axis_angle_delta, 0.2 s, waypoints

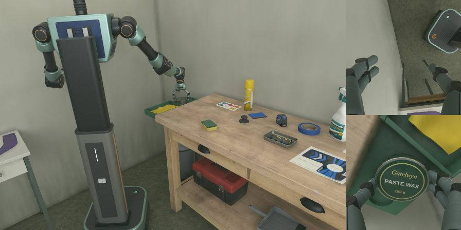R 486 -525 13, 14 -2 -99, 18 98 1, 87, tips 0 -55 146, 12 50 147, -12 49 147. L 476 298 127, 0 0 -100, -90 -44 0, 92, tips 0 55 146, 12 -54 146, -12 -54 147. Base. Camera -1399 -503 710, 91 3 -41, 0 -100 -6

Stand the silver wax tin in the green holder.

right position: -0.1 0.0 -0.8; rotation: -1.00 0.00 0.06 0.1; gripper: 7.3; thumb: 0.0 1.6 0.0; index: 0.0 -1.3 0.0; middle: 0.0 -1.3 0.0
left position: 0.0 0.0 0.0; gripper: 9.2; thumb: 0.0 0.0 0.0; index: 0.0 0.0 0.0; middle: 0.0 0.0 0.0
base: 0.0 0.0 0.0
